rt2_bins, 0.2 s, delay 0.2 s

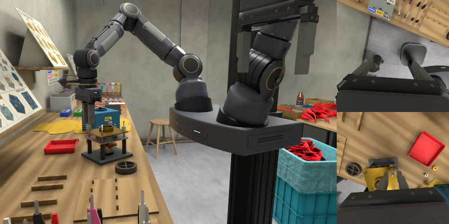R 484 -202 142, 0 0 -100, 31 -95 0, 26. L 299 439 343, 0 0 -100, 0 -100 0, 110. Base. Camera 654 744 337, -46 -87 -17, -88 47 2

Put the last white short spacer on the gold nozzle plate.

0 125 104 127 128 128 128 195 128 128 128 128 128 128 0 128 128 128
